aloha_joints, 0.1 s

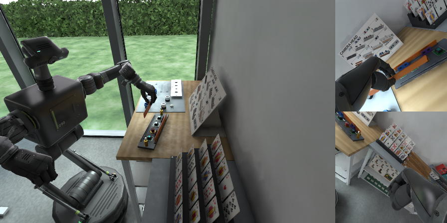R joints 117 93 -74 137 -82 80 -152, 343 -307 167, 0 0 -100, 94 33 0, 0, tips 21 44 80, 17 48 125, 6 43 74, -10 40 66, -22 39 59. L joints 101 80 -73 137 65 -83 62, 427 305 126, 10 3 -99, -99 -10 -10, 0, tips 15 -39 124, 23 -53 125, 6 -53 125, -10 -43 56, -22 -41 51. Torso joints 182. Base. Camera 837 -506 654, -29 78 -55, 94 33 -3
[1.765, 1.405, -1.278, 2.389, 1.143, -1.445, 1.074, 0.00, 0.015, -0.039, 0.124, 0.023, -0.053, 0.125, 0.006, -0.053, 0.125, -0.010, -0.043, 0.056, -0.022, -0.041, 0.051, 2.039, 1.631, -1.293, 2.397, -1.437, 1.397, -2.659, 0.00, 0.021, 0.044, 0.080, 0.017, 0.048, 0.125, 0.006, 0.043, 0.074, -0.010, 0.040, 0.066, -0.022, 0.039, 0.059, 0.182, 0.000, 0.000, 0.000]

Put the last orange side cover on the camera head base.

[1.806, 1.202, -1.334, 2.390, 1.082, -1.534, 1.222, 0.00, 0.015, -0.048, 0.121, 0.022, -0.049, 0.123, 0.006, -0.049, 0.123, -0.010, -0.044, 0.055, -0.021, -0.041, 0.051, 2.041, 1.632, -1.292, 2.396, -1.435, 1.398, -2.659, 0.00, 0.021, 0.044, 0.080, 0.017, 0.048, 0.125, 0.006, 0.043, 0.075, -0.010, 0.040, 0.066, -0.022, 0.039, 0.059, 0.182, 0.000, 0.000, 0.000]
